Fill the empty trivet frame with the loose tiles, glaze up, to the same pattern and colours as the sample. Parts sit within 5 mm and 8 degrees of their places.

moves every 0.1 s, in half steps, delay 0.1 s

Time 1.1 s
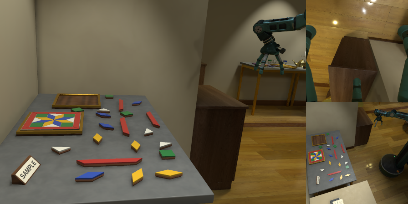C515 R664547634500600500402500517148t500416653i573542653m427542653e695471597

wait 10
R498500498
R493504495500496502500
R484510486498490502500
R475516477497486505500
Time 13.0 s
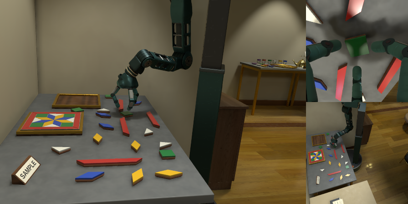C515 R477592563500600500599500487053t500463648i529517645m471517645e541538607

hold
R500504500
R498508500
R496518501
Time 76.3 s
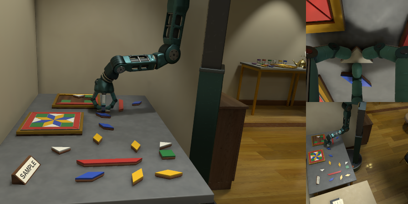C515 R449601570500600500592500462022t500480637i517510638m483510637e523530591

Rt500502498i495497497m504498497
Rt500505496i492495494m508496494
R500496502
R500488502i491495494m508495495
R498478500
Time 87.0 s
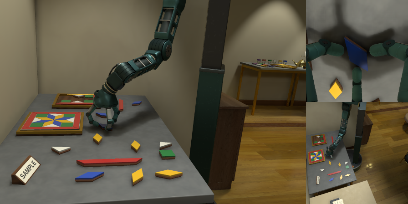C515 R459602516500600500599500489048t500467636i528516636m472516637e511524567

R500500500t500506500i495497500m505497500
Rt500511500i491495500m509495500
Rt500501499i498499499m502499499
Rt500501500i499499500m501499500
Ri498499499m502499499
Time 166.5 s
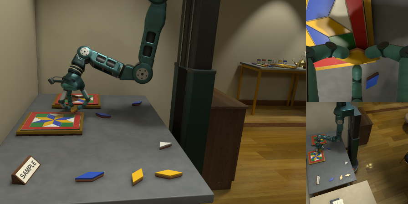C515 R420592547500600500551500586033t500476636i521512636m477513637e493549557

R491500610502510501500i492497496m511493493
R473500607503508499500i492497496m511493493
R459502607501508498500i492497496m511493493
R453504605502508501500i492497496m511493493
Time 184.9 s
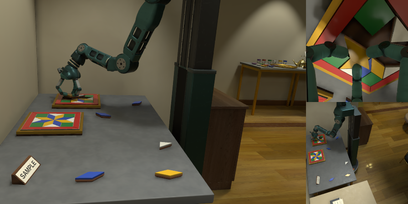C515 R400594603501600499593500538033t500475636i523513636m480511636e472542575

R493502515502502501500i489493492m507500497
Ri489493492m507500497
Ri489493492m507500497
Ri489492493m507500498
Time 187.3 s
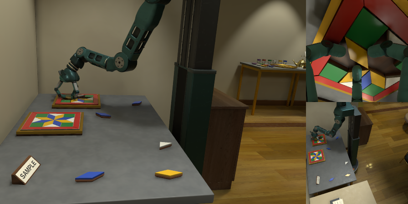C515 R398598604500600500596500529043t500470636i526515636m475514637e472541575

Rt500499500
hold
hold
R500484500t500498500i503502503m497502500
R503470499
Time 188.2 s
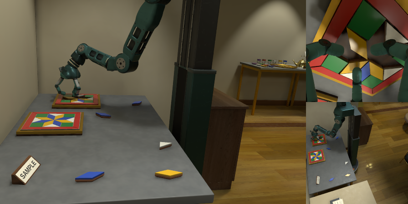C515 R402593601500600500595500532049t500467636i529517637m472516637e476544572

R571498426500478500500
R576500417501472498500
R566500416501462498500
R553500418498454499500
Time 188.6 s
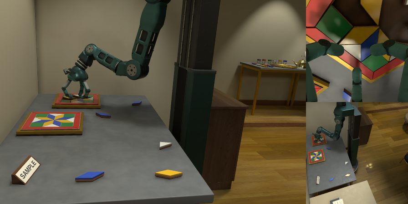C515 R417593584500600501587500550049t500467636i528516637m472516637e491549562

R553502422498454499500
R564502423499454497500
R580506424499456497500
R591512430498460499500
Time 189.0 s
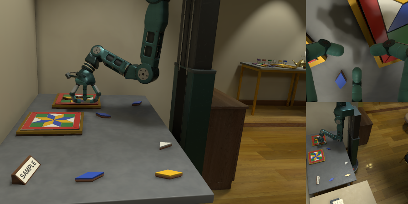C515 R430593567500600501564500577049t500467636i528516637m472516637e504550556

R588520439498464499500
R576524452498468499500
R554520467499478497500
R533514481501486498500
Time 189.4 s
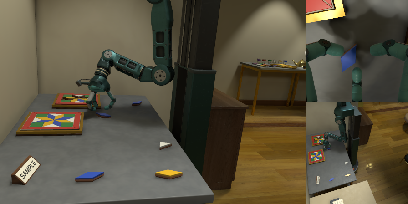C515 R448597554500600500542500591049t500467636i528516637m472516637e519548551

R515510492
hold
hold
hold
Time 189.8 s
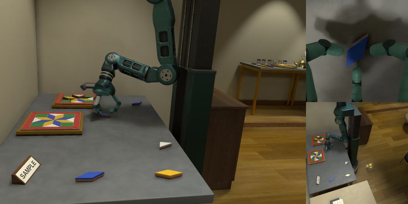C515 R451599553500600501538499593049t500467636i528516637m472516637e521548551

R500510500t500506500i495497500m505497500
R500518500t500511500i490494500m510494500
R500514500t500501500i498499499m503499499
R500506500t500502500i499499499m501499500
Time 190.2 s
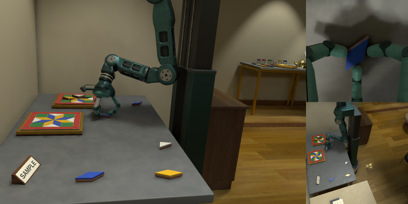C515 R451601553500600501538499593035t500474636i522513637m477513637e521548551

Ri498499499m502499499
Rt500505498i493496497m506496497
Rt500506497i490494496m509495496
Rt500507496i491495495m509495495
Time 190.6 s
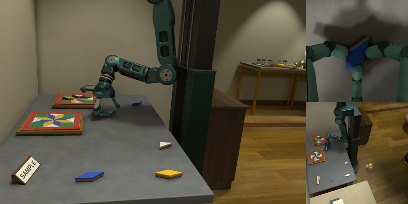C515 R451602553500600501538499593033t500473636i520512636m479512636e521548551

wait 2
R501496498
R501488498m507495496
R500478500
R497472501
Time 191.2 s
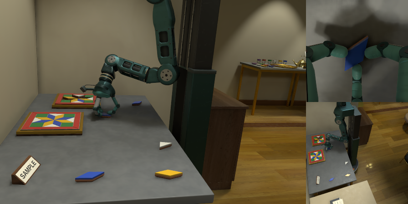C515 R452600552500600501538499593033t500473636i520512636m479512636e521548551

R487470507498502499500
R474474515498506499500
R455480532500512500500
R435488549500518500500
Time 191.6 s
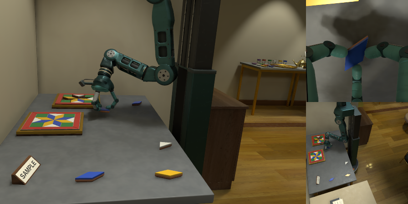C515 R447594555500600500541500591033t500473636i520512636m479512636e515549552

R421494566500522500500i493495496m507495496
R417498579500524500500i493495496m507494496
R432500590502530501500i493494496m506494496
R453500597502534501500i493494495m506494495
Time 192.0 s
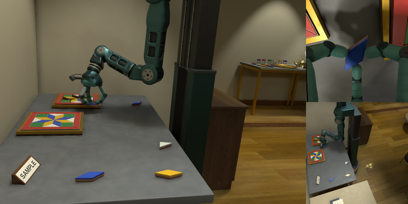C515 R429593573500600500559500581032t500473637i520511636m480512636e497549559

R455498599502532501500i494495496m506494496
R445498598502526501500i494495496m506494496
R436500598502520501500i494494496m506494496
R433504594500516500500i494494496m505494496
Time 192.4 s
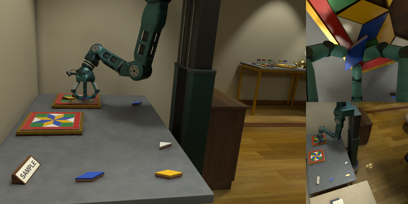C515 R419593592500600500573500568032t500473637i520511636m480512636e484546570

R435506587502514501500i495494496m505494496
R446506573501510503500i495494496m505494496
R463504551501506503500i495494496m505494496
R478504529i495494496m505494496
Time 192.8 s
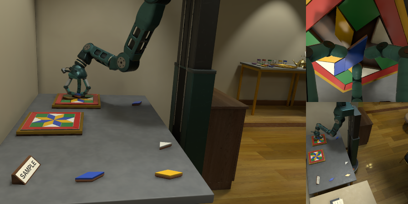C515 R406594611500600499580500561032t500473637i520511636m480512636e471539581

R490502512i495494496m505493496
Ri495494496m505493496
R500500500i495494496m505493496
Ri495494496m505493496
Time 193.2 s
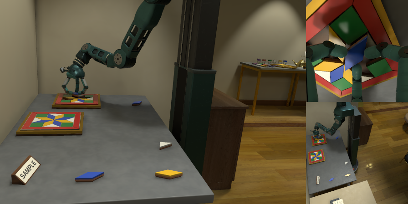C515 R404595613500600500580500560032t500473637i520511636m480512636e470538582

R500500500500502500500i495494496m505493496
R501502498500504500500i496494496m505493496
R503504499500504500500i496494496m504493496
R503508499500504500500i496494496m504493496
R500510500i496494496m504493496
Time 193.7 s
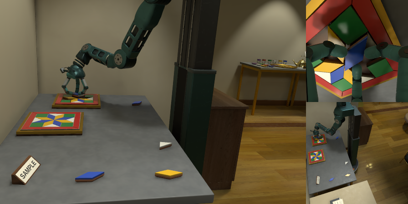C515 R404596613500600500581500558032t500473637i520511636m480512636e471539582

R500510500500502500500i496494497m504493496
R499508502500504500500i496494497m504493496
R499508502500504500500i496494497m504493496
R498506499500504500500i496494497m504493496
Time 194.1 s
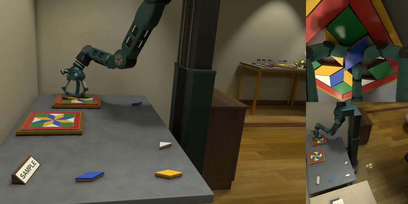C515 R404597613500600500583500556032t500473637i520511636m480512636e471539582

R498504499i496493497m504493496
Ri496493497m504493496
Ri497493496m504493496
Ri497493496m504493496
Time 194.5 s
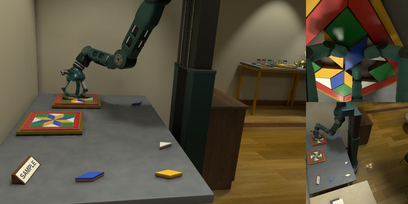C515 R404598613500600500583500555032t500473637i520511636m480512636e471539582

Rt500506497i497495497m503495497
Rt500502499i499498499m501498499
Rt500499500i501500500m499500500
Ri501501500m499501500
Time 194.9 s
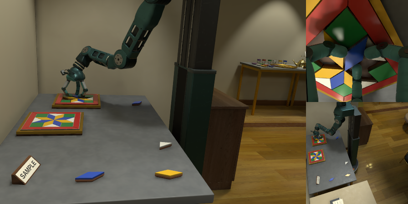C515 R404598613500600500583500555032t500473637i520511636m480512636e471539582

Rt500498500i502501500m498501500
Rt500497500i503502500m497502500
Rt500494501i506504500m494503500
Rt500493502i506504500m494503500
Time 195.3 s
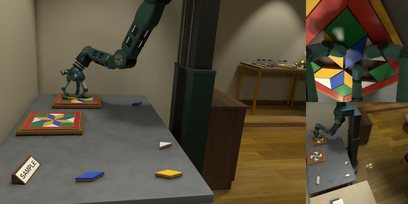C515 R404598613500600500583500555040t500469636i523514636m476514636e471539582

hold
Rt500496502
hold
Rt500498502
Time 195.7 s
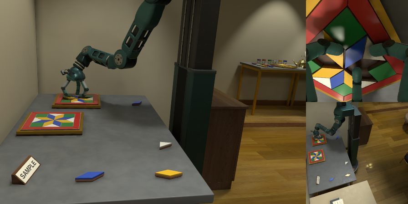C515 R404598613500600500583500555049t500466638i528516636m472516636e471539582

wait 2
R500488500t500506499i496498500m504498500
R503474499t500504499i497498499m503498499
R507476490t500506497i494497498m506497498
R516486476500498500500t500506496i492495496m508495496
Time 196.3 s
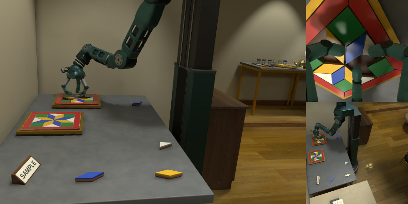C515 R405594612500600500583500555041t500470637i524514635m476514636e472540581

R531492453500496500500t500502500i499500501m501500501
R547494431500494500500
R558498415500492500500
R563500404501490498500
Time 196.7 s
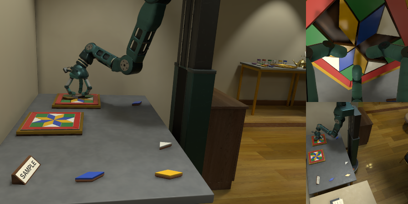C515 R414593598499600500581500559037t500472636i523513636m477513636e482546571

R557500398501486498500
R541500395498482499500
R511502390498476499500
R485502386498472499500
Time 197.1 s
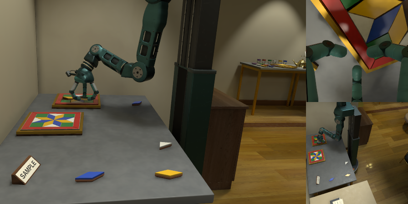C515 R423593575500600501572500570038t500472636i523514636m477514636e494549560

R478500382498468499500
R484500382498468499500
R495500381498468499500
R506500380497468501500
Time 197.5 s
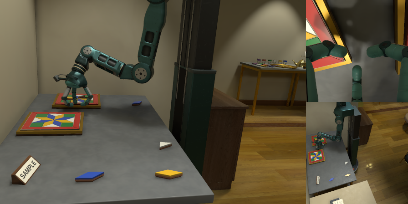C515 R420593549501600501553499585038t500472636i523514636m477514636e493549557

R514500381497468501500
R523500384498468499500
R531500386498468499500
R541500387498470499500
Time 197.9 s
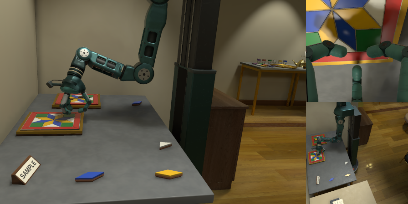C515 R425593523500600501531499595038t500472636i523514636m477514636e493549554

R551500390498470499500
R558500394498468499500
R566500401498468499500
R575500406498468499500
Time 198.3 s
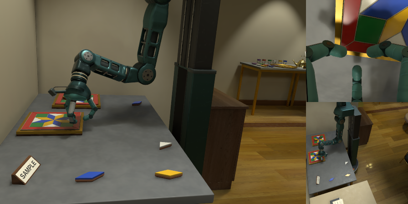C515 R438593500500600501507499600038t500472636i523514636m477514636e494549551

R582500412498468499500
R588500418496470499500
R594500426498470499500
R601500437498468499500
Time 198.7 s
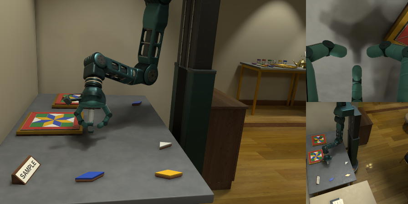C515 R458593482499600501484499599038t500472636i523514636m477514636e497549548

R607500453498470499500
R614500470499470497500
R618500484499470497500
R621500496499470497500
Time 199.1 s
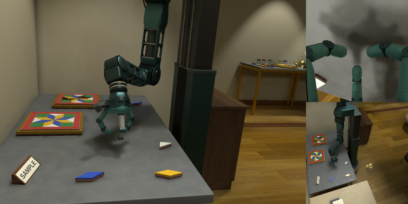C515 R486593475499600501459499591038t500472636i523514636m477514636e501549550

R620506506499468497500
R617512515499468497500
R604518522501472498500
R587522523501476498500
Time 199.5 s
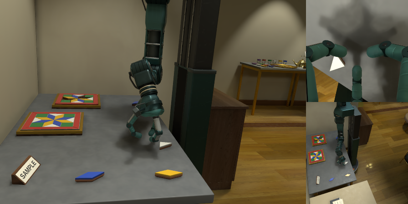C515 R510596479499600501439499579038t500472636i523514636m477514636e503550557

R561522519499482497500
R536516513499488497500
R515510507
R504502501
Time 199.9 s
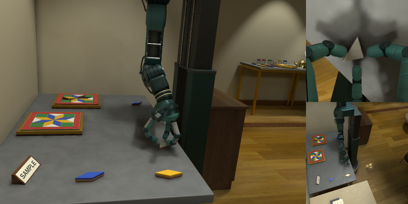C515 R517599481500600500433500575038t500472636i523514636m477514636e503550560

R501500498
hold
Rt500502500i498499500m502499500
R500510500t500508500i493496500m507496500
R500518500t500511500i490494500m510494500
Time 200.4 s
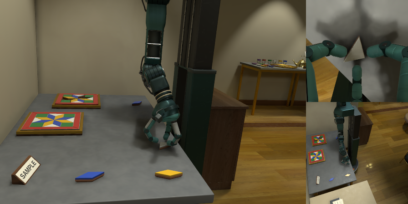C515 R517599481500600500433500575036t500473637i523513636m477513636e503550560

R500514500t500500499i499499499m502499499
R501506498t500502498i496498497m504498497
Rt500504497i494496495m507496495
hold
